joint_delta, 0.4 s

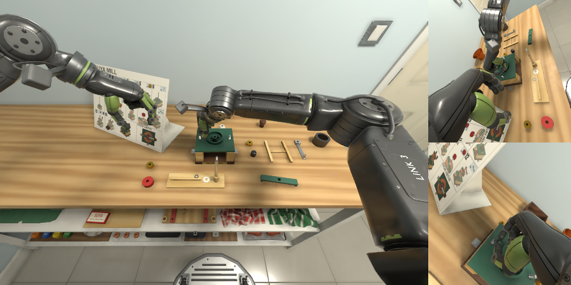R joints 94 18 -94 94 64 -64 71, 530 52 106, -5 16 -99, 97 26 -1, 2, tips 18 33 106, 18 58 108, 6 43 68, -10 41 60, -21 40 54. L joints 102 63 -76 106 114 -76 -17, 430 211 243, 0 -1 -100, -43 90 0, 44, tips 15 -17 124, 24 -76 125, 7 -77 126, -10 -40 66, -21 -39 59. Torso joints 410. Base. Head 0 46. Camera 104 2 500, 70 0 -72, 0 -100 0

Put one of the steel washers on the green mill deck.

R491501496499488506503498t500502499i501497498m500500501r500500500l500500500 L500500500500500500500499t500500500i500500500m500499500r500500500l500500500 B500500500 E500500
